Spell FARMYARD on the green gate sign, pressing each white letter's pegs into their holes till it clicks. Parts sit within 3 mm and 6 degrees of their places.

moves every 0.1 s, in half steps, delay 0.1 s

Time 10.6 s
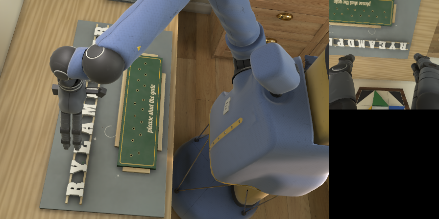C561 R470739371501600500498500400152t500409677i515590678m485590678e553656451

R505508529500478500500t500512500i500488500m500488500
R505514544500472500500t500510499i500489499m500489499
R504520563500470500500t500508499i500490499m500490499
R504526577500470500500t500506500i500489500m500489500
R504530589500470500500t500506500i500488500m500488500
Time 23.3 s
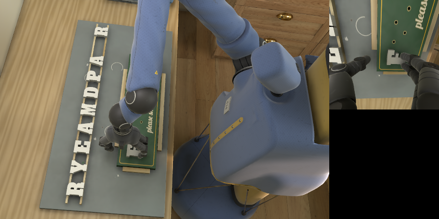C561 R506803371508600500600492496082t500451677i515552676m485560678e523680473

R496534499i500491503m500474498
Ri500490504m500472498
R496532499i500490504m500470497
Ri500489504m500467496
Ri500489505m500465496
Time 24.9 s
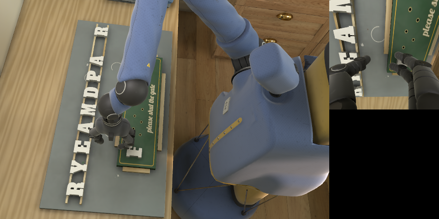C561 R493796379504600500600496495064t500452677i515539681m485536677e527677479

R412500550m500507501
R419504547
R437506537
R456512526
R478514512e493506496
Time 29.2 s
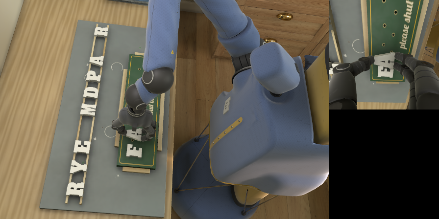C561 R516800385502600500600498495049t500464676i515535678m485536678e531675488

R507510497
R501504498
hold
hold
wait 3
R502502497
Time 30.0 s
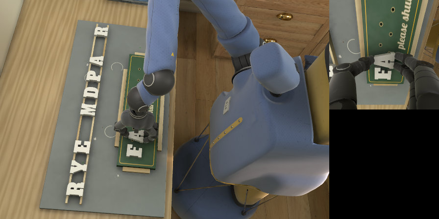C561 R516801385503600500600497495049t500464676i515535678m485536678e530676488

R502506497
R502508497
R501506498
R501506498
R501508498
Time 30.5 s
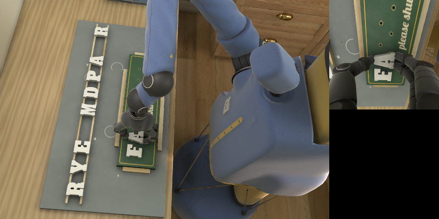C561 R516803385503600500600497495049t500464676i515535678m485536678e528677487

R501506498
hold
R503502499500498500500
hold
hold
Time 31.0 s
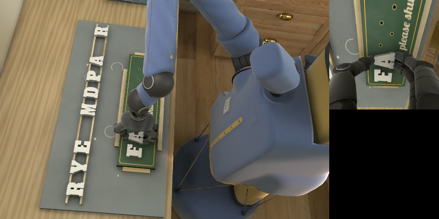C561 R516804385502600500600498496049t500464676i515536678m485536678e528677487

R502504497t500507499i500494499m500494499
Rt500502500i500498500m500498500
Rt500499500i500501500m500501500
Rt500498500i500502500m500502500
Rt500496500i500504500m500503500
Rt500495500i500505500m500505500
R501494498t500487501i500511500m500511500
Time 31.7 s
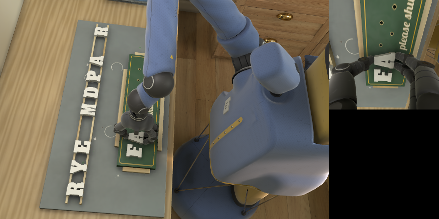C561 R516804385503600500600497496056t500461675i515540678m485540678e528677487

R498482499t500486501i500512500m500512500
R487474498t500491501i500507500m500506500
R474474500500502500500t500498500i500501500m500501500e511490502
R462484499t500501500
R460496500t500502500
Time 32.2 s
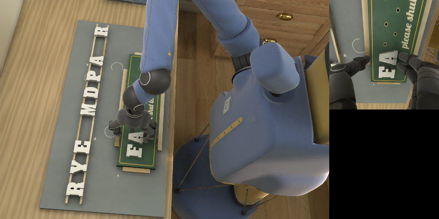C561 R511799385503600500600497495075t500450676i515548678m485548678e530675488

R469508499m500499500
R487512498
R497516498
R501520498
R500524500
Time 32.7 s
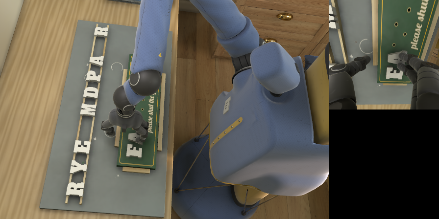C561 R507802385505600499600495495073t500451677i515547677m485547677e527678487

R498528499i500499501
R500528500
hold
Ri500498502m500498502
hold
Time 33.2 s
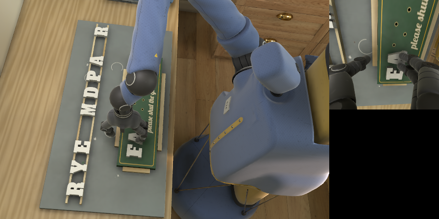C561 R506802385508600499600492495074t500451677i515548677m485548677e526679487

Ri500498503
hold
R503524499i500498503m500498503
R501514498
R501502496
R491488484i500497502e514482483
R479472467i500497501
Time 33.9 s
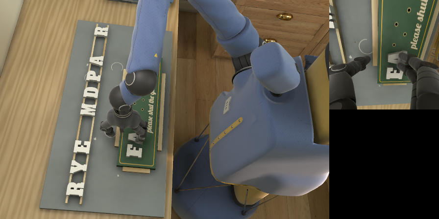C561 R505801384506600500600494495073t500451677i515547680m485547680e527678486

R463466444i500499499m500499499
R451474429i500501498m500500498
R442488421m500501498
R439496419e486508412
R439498419m500501500
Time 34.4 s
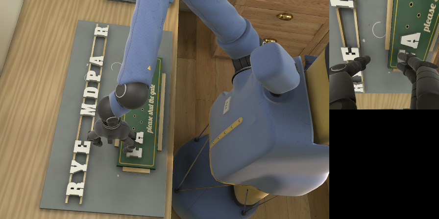C561 R492796368504600500600496495072t500451677i515546678m485546678e525677466

R442498418
R439498419
R439500419
R443504424
R448506430e497524414
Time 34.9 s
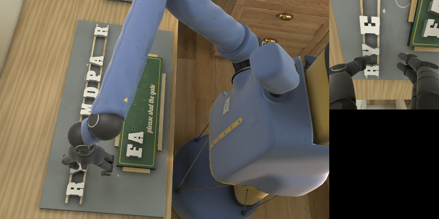C561 R473796345504600500600496495073t500451677i515547678m485547678e522682442

R462510446
R475512465
R488512482
R496510495
R501504498
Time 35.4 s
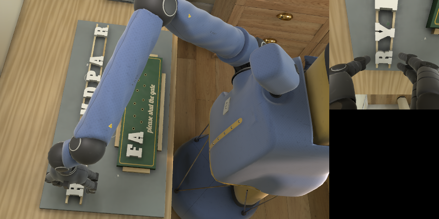C561 R467799336503600500600497495073t500451677i515547678m485547678e521686431

hold
hold
hold
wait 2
R502500501
hold
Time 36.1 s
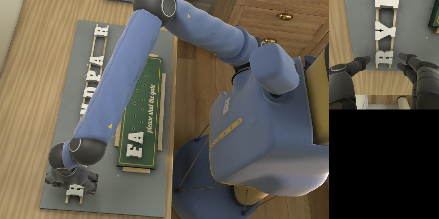C561 R467799336503600500600497495073t500451677i515547678m485547678e521686431

hold
R502498501
hold
hold
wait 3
R504510498t500505500i500495500m500495500
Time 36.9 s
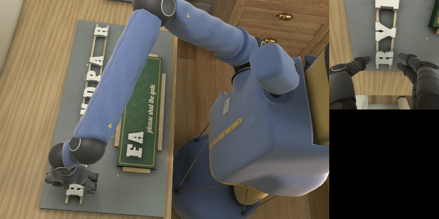C561 R467800336503600500600497495073t500452677i515546678m485547678e521686432

R504522498
R502526497t500505500i500495500m500495500
R501522498t500505500i500495500m500495500
R503514499t500505500i500495500m500495500
R503506499t500505500i500495500m500495500
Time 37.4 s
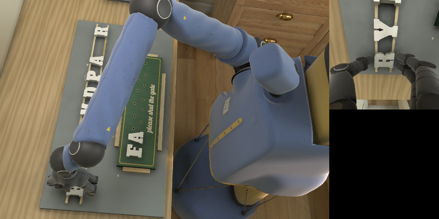C561 R467806336503600500600497495058t500459677i515539678m485540678e518690431

Rt500505500i500495500m500495500
Rt500505500i500495500m500495500
Rt500505500i500495500m500495500
R500498500t500502500i500499500m500499500
Rt500506499i500496499m500496499
Rt500509497i500493498m500493498
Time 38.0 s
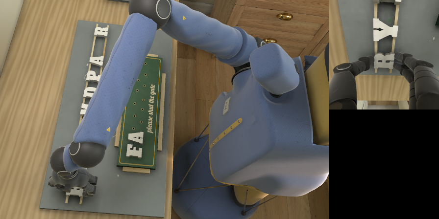C561 R467806336503600500600497495050t500463677i515536678m485536678e518690431

R503496499t500510497i500492498m500492498
R503488499t500511497i500491498m500491498
R503476502
R513464513
R524458528
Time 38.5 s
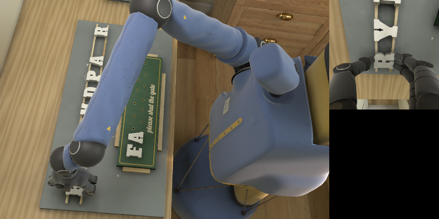C561 R467803336503600500600497495048t500464676i515535678m485535678e520687433

R539462550
R551472565e511468570
R557484574501500498500e510472579
R562492577
R562498580
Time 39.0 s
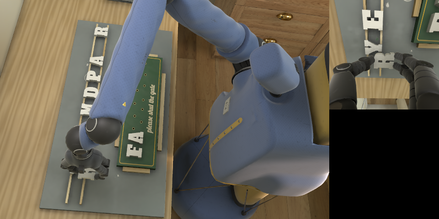C561 R480796352502600500600498495048t500464676i515535678m485535678e523679454

R561500579
R562498577e512488580
R562498577e516488580
R562498577e518492581
R562498577e518494581
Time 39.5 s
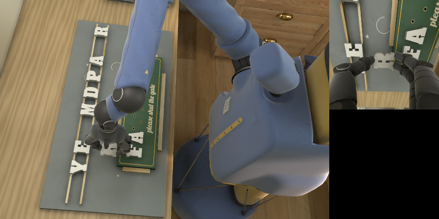C561 R496796374502600499600498495048t500464676i515535678m485535678e528675478

R562498577e521496581
R560498576e522498579
R555504570e520502571
R548508561e517504562
R538514544
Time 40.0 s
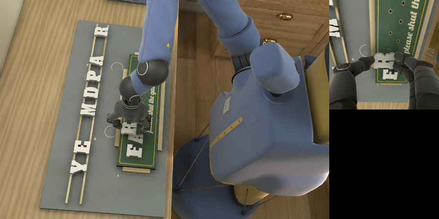C561 R514797395502600499600498495048t500464676i515535678m485535678e535675498

R526518527
R512516511
R504510501
R503504499
hold
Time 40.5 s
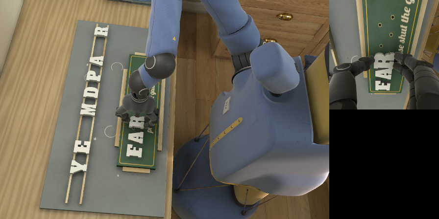C561 R517801399503600500600497495048t500464676i515535678m485535678e534676502

hold
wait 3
R501498496
hold
hold
hold
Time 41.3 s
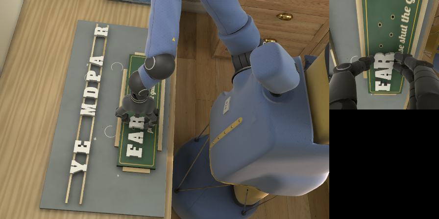C561 R517801399503600500600497495048t500464676i515535678m485535678e534676501

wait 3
R505502496
R505506496
R502506497500498500500
R502506497
R504506498
